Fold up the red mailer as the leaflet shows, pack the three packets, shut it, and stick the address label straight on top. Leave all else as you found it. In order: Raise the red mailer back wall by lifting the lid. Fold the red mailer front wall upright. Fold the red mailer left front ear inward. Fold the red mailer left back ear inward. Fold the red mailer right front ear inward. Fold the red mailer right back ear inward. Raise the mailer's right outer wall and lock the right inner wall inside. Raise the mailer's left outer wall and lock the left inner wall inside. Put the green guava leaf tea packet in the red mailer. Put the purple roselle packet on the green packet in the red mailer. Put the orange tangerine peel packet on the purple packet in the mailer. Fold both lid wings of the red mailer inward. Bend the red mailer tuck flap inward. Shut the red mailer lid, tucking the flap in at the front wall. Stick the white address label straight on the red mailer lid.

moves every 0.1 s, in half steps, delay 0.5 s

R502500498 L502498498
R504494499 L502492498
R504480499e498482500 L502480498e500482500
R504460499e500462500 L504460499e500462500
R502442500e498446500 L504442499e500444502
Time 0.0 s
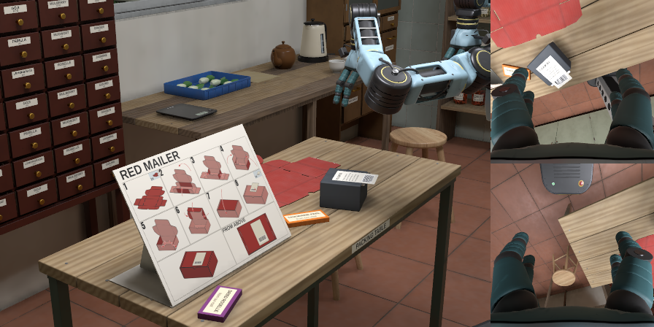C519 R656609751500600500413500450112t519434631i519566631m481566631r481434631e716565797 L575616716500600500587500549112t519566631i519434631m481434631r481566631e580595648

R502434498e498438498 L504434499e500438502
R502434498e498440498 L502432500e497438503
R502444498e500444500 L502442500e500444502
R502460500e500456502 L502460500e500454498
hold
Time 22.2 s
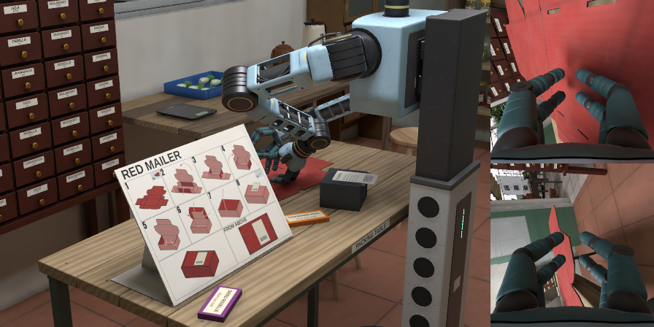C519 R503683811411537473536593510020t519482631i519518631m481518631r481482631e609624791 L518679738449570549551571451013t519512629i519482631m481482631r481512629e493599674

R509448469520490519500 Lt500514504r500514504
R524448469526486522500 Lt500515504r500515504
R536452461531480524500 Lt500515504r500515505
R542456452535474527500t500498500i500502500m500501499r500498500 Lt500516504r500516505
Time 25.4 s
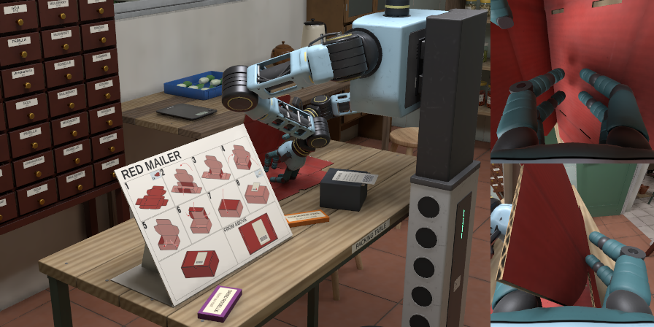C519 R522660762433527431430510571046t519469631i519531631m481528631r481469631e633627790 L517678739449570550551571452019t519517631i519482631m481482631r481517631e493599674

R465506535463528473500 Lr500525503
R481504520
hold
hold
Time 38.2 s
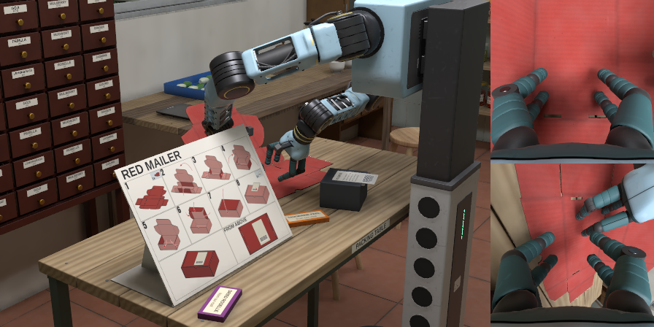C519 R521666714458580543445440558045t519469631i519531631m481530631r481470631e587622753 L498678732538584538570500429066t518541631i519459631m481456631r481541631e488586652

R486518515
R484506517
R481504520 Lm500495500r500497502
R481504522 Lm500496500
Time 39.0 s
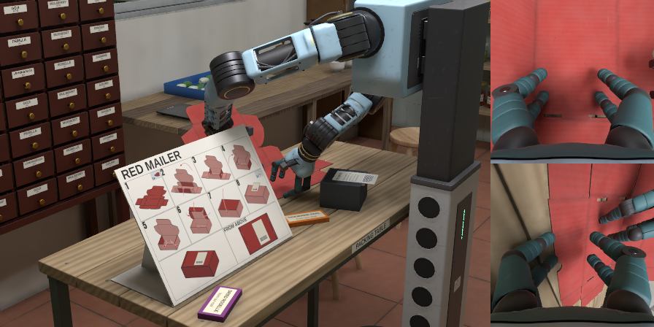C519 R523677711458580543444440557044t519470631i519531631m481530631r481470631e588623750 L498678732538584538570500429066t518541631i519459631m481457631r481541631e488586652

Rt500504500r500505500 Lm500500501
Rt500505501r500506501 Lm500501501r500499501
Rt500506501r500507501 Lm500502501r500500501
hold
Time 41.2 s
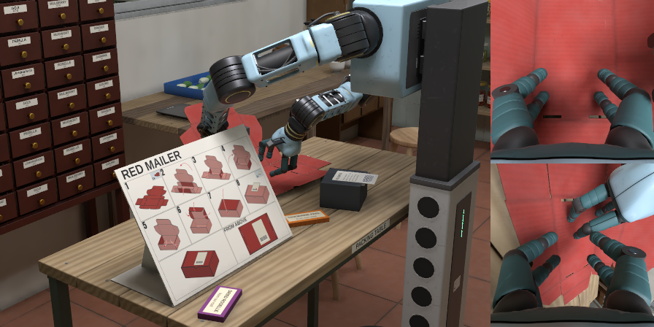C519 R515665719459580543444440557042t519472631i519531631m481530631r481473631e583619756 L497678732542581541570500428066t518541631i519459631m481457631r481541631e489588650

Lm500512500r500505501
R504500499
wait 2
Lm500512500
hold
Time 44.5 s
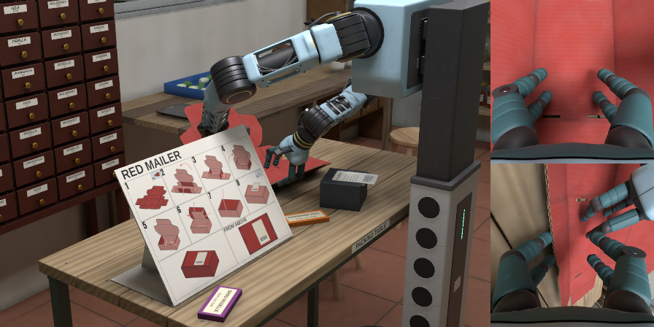C519 R519668715456578544445438556047t518468632i519531631m481530631r481467631e585620755 L497678732542581541570500428066t518541631i519459631m481462631r481540631e489588650

Rr500502499 Lm500500501
Rt500501500
R505506507t500501500r500502500 Lm500499501r500511501
R517522514t500500501r500501500e511504515
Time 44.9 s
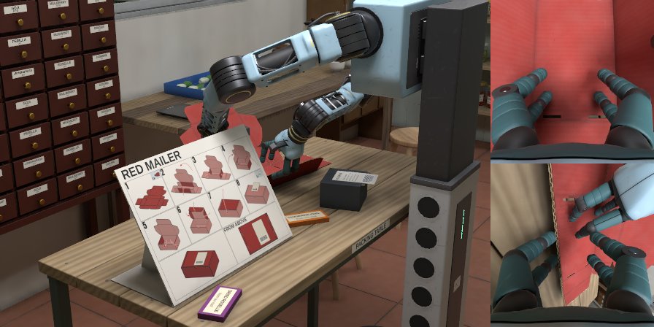C519 R516666718456578545446437556043t519472631i519531631m481530631r481472631e584619756 L497678732542581541570500428066t518541631i519459631m481462631r481540631e489588650

R531534526498500498500t500490500i500509500m500510500r500491500e522508530 Lm500498501
R542532538493500494500t500479500i500517500m500518500r500480500e530508546
R548524552490500490500t500478499i500516500r500478499 Lm500497501r500512500
R548510560486500489500t500486499r500482499
R544500566482498488500t500498499r500493499 Lm500496501r500513500
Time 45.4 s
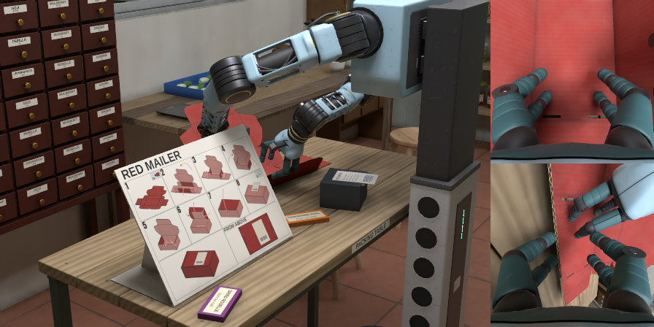C519 R516666719456578545446437556043t519471631i519531631m481530631r481471631e584619756 L497678732542581541570500428066t518541631i519459631m481462631r481540631e489588650

R542492569478496489500t500503500r500501500
R530486566474494488500t500504501i500496500m500497500r500506501 Lm500495500
R512486556472494487500t500503501i500493500m500495500r500509501 Lm500494500r500513500
R496486544471494485500t500502501i500501500m500501500r500503501
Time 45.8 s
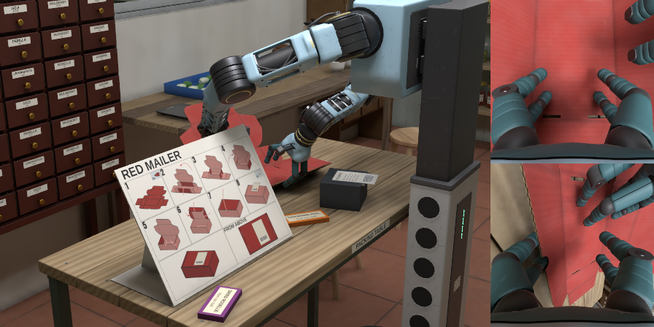C519 R522671724458581542444441558079t519450631i519545631m481545632r481452631e588620762 L497678732542581541570500428066t518541631i519459631m481462631r481540631e489588650

R486488536471496485500t500502500r500502500e513478542 Lm500493500r500514500
R480492532471496485500
R478496534471498483500
R478500532471498483500t500503500 Lm500492501r500515500
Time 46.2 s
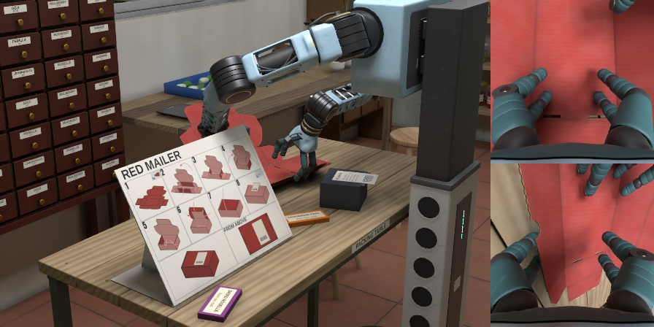C519 R529669735463589528438454564078t519450631i519545631m481545631r481451631e599619778 L497678732542581541570500428066t518541631i519459631m481462631r481540631e489588650

R479506530472498481500
R482512527470498481500r500503501 Lm500491501r500516500
R485516521468500478500t499504501
R488518516467500476500r500504501 Lm500491500
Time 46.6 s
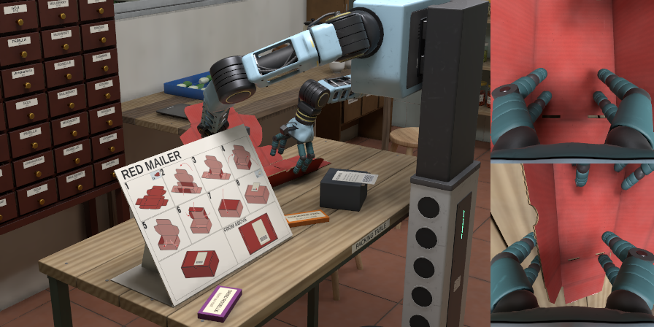C519 R528668739469594514434468568081t519450631i519547631m481548632r481451631e601616782 L497678732542581541570500428066t518541631i519459631m481461631r481540631e489588650

R491518512467500476500r500504500 Lm500490500r500517500
R491516512467500476500t500504500
R491516510467500476500 Lr500518499
R494520509470500479500 Lm500489500
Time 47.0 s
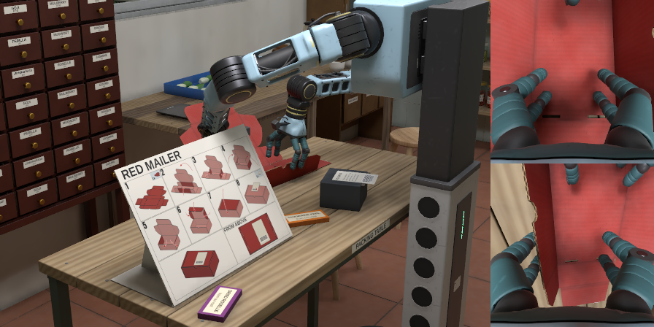C519 R525669743479598499431486571081t519451631i519548631m481548631r481450631e601614785 L497678732542581541570500428066t518541631i519459631m481461631r481539631e489588650

R497528505
R500536502t500502500 Lm500488500r500519499
R500542500497500497500
R500536498 Lr500519499
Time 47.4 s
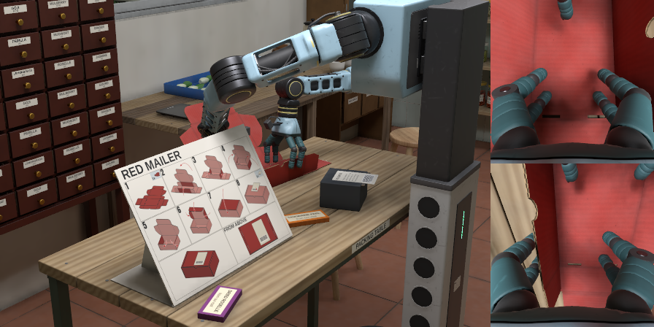C519 R524672745494597478431512571079t518453631i519548631m481548631r481453631e598614784 L497678732542581541570500428066t518541631i519459631m481461631r481539631e489588650

R500524500 Lm500487499
R500522498t500501500m500501500r500500501 Lr500520499
hold
Rt500501501m500503501 Lm500498500
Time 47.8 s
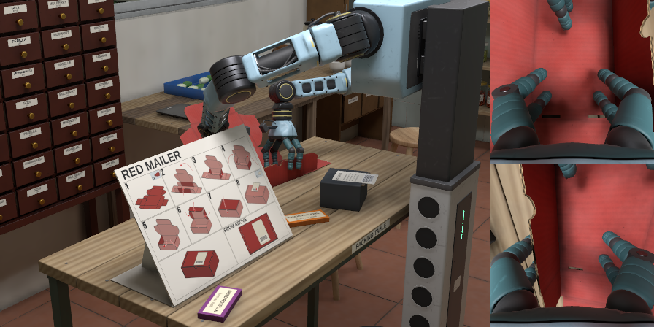C519 R524676745500595470432522570079t518453631i519548631m481548631r481453631e597614783 L497678732542581541570500428066t518541631i519459631m481461631r481539631e489588650

Lm500501500r500521498
Rr500500499 L507520495t500502500i500498500r500523498
Rm500504502 L501498494499500504500m500502500r500524498
Rm500505502 L494474490494500509500t500503500i500497500r500525497e487462493
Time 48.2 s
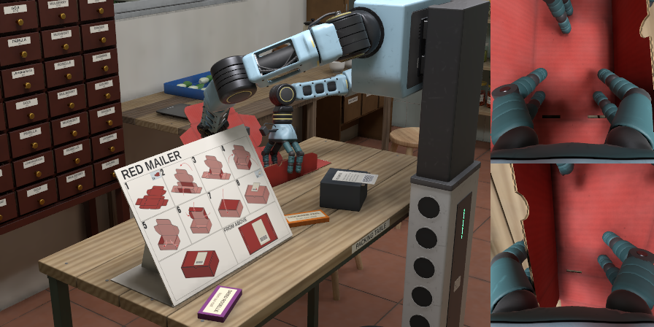C519 R524677745498596472432520570079t518452631i519548631m481546630r481453631e597615782 L497678732542581540570499428066t518541631i519459631m481451631r481540631e489588651

L474452478486500515500m500503501r500521497
Rt500502500m500506502r500499500 L451434464478498517500t500503500i500496500r500497500
Rm500507501 L433434445471500520500r500486502
L421436435469500520500t500504500i500496500m500499500r500487502
Rm500508501 L432442431474500517500r500492501
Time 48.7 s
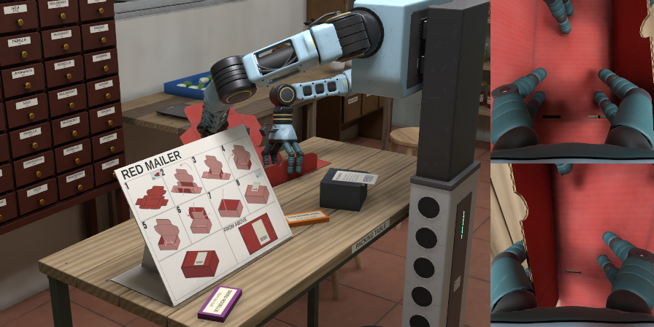C519 R524678745498596472432519571080t518452631i519548631m481546630r481453631e597615782 L497678732542581540569499428068t518542631i519458631m481450630r481545631e489588651

L450450433t500505500i500494500m500496500r500500501
Rm500509501 L477466437490500506500t500507500i500492500m500493500r500505500e500466455
Re495500497 L495480439r500505500
Rm500510500 L509496443
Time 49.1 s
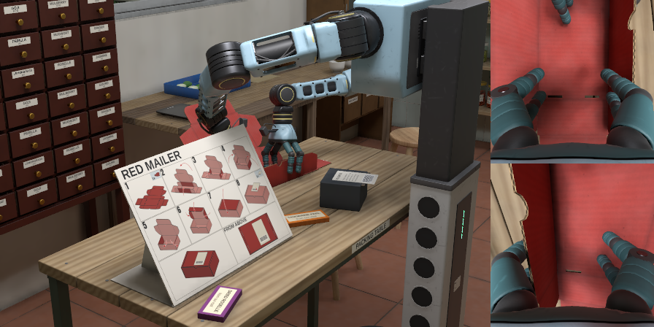C519 R524677745498596473432519571080t518452631i519548631m481545631r481452631e597615782 L491670727534588532570498428074t518545631i519455631m481453631r481557630e486578648

L515506446
Rm500510500 L512526456
Rm500511500 L508546467
Rt500501500 L500578484
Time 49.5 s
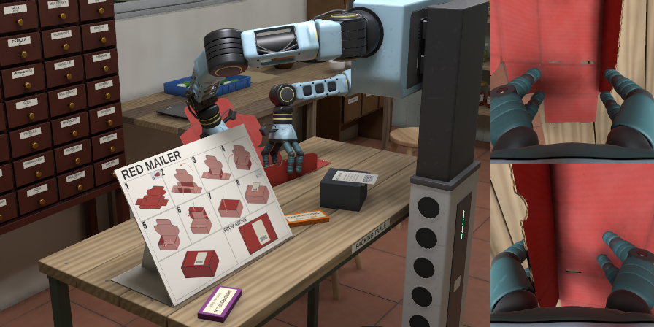C519 R524677745498596473432519571079t518452631i519548631m481546631r481452631e597615782 L482661716528594522570496429086t518551631i519449631m481449631r481552631e485570642

L492600498
Rm500511500 L476588525
L461554553
Rm500512499 L463522572500500500500
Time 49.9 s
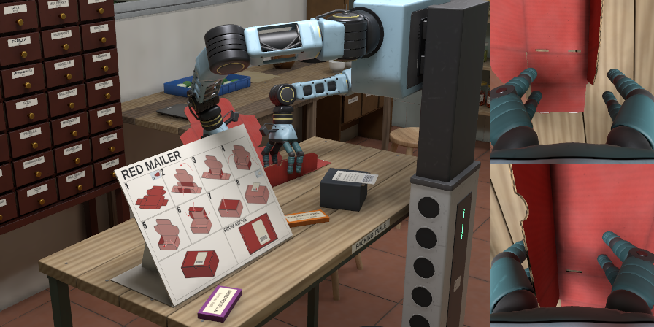C519 R524677745498596473432518571079t518452631i519548631m481546631r481452631e597614783 L483662707527594521570496429093t518554631i519445631m481446631r481554631e486568634

L480506578
Rm500513499 L511502576502500500500e500508562
L545502574502500498500
L574500572510498492500
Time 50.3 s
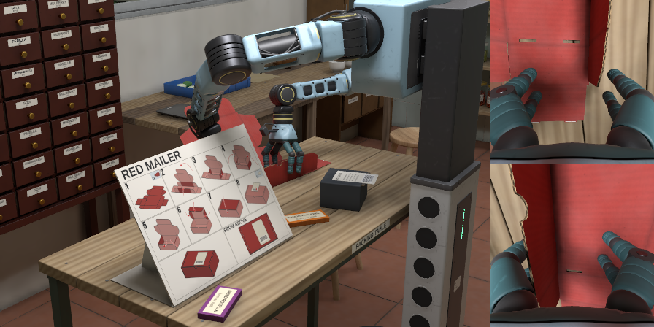C519 R524677745498596473432518571080t518452631i519548631m481546632r481452631e597614783 L482676706528594521570495429093t518554631i519445631m481446631r481555631e486577641

Rm500514499 L593502567516498483500
L577502549516498483500
L544502524t501500501
Rt501501499m500515498 L491502486503498497500
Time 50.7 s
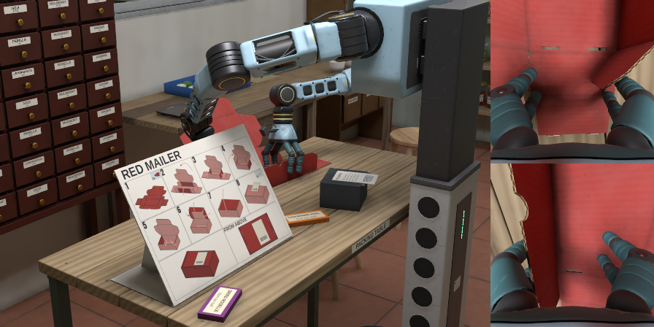C519 R524677745498596473432518571080t518452631i519548631m481546631r481452631e597614783 L479677716528594520569495428094t518556631i519445631m481446631r481555631e486580649

L449502453497500503500t501501500e497492470
L420502430494500507500e497488460
Rt500501500 L407500421492500506500e496486462
Rt500501501m500515499 L404492425492500508500
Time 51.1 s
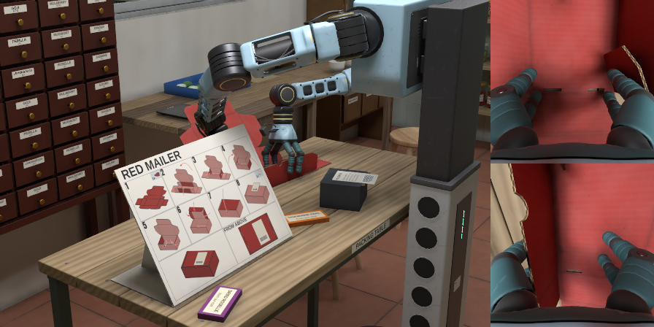C519 R524677745498596473432518571080t518452631i519548631m481547631r481452631e597614783 L491677727534590526569495428092t518554631i519445631m481446631r481555631e487582654

L405484431490500510500
Rt499501501 L418482448490502510500t499500500
Rm500516498 L431486472
L437492504495500505500
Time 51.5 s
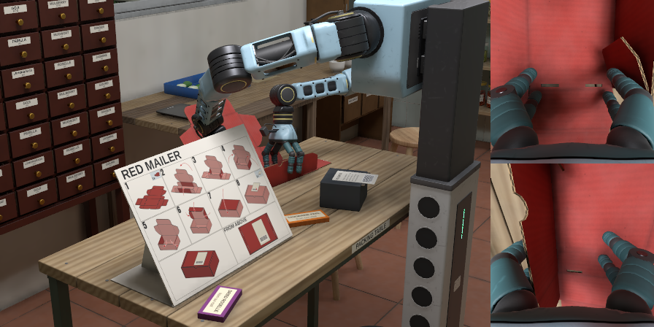C519 R524677745498596473432518571080t519452630i519548631m481547631r481452631e597614783 L487678722534590527570495428092t519554632i519445631m481446631r481555631e487582650

L439498533
Rt500502500 L440502554
L449504562
L472504561
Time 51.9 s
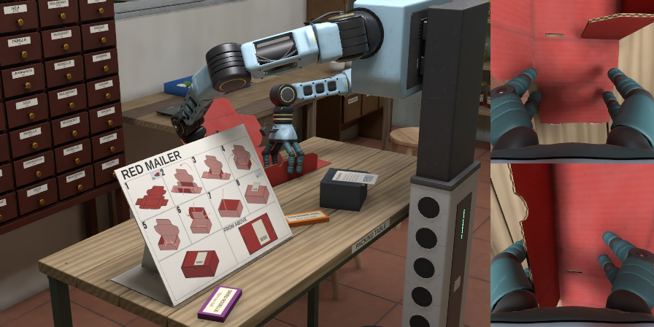C519 R524677745498596473432519571080t519451631i519548631m481547631r481452631e597614783 L472676711529593523570495429093t519555631i519445631m481446631r481555631e486580645

L497504557
Rm500516498 L520502546e503498531
L534502532
Rm500517498 L528502519
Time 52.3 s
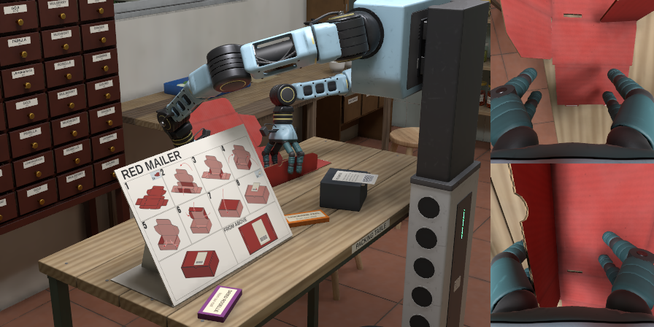C519 R524677745498596473432519571080t518451631i519548631m481548631r481452631e597614783 L462675713528594521570495429093t518555631i519445631m481446631r481555631e487582652

hold
L507502504
hold
hold
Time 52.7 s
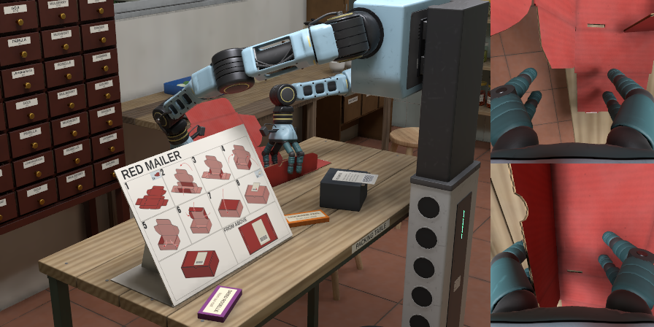C519 R524677745498596473432519571080t518452631i519548631m481547631r481452631e597614783 L460675722528594521570495429093t518555631i519445631m481446631r481555631e489585662

Rt501502501
hold
Rm500518498
L497504503
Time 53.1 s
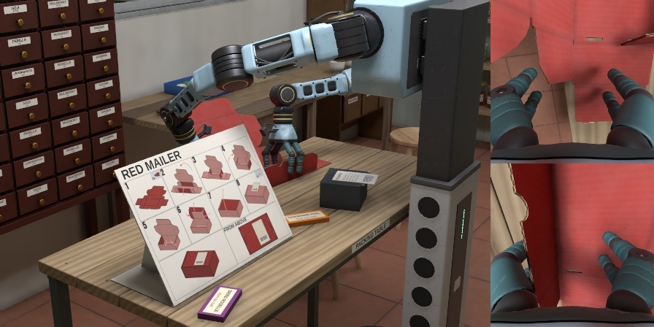C519 R524677745498596473432519571080t518452631i519548631m481547631r481452631e597614783 L464675724527594521570496429093t518555631i519445631m481446631r481555631e488584661

L495504503
Rt500501500
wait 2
Rt499501500 L518500484
L540500468
Rt499501499 L560498454
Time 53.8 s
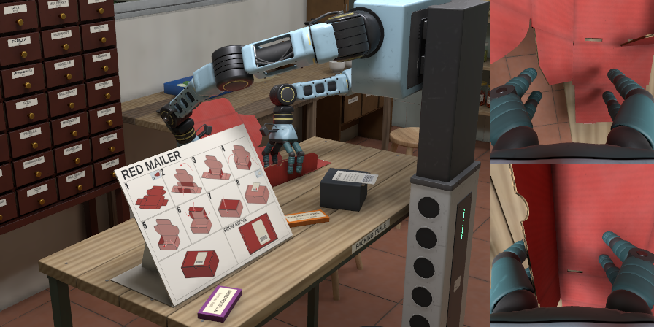C519 R524677745498596473432519571079t519452632i519548631m481548631r481452631e597614783 L464675724527594521570496429093t518555631i519445631m481446631r481555631e488584662

L570498456
L572498471i500502500e491472451
L574502492
Rm500518497 L568504524501502496500i500504501
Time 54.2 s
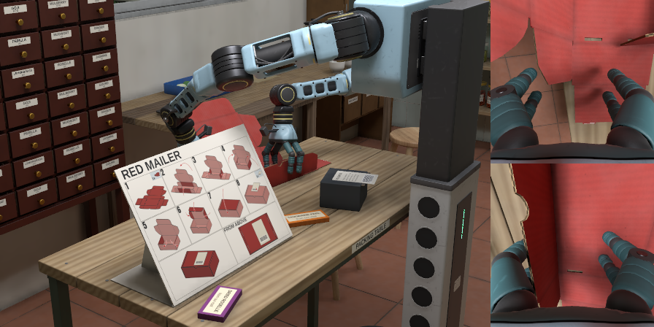C519 R524677745498596473432519571080t519452631i519548631m481547631r481452631e597614783 L465675723527594521570496429093t518555631i519445631m481446631r481555631e488584661

Rt501501501 L566510554503502495500
Rm500519497 L562516580506502491500i500504501
L561520592511500488500
L547518574509500488500e512528548
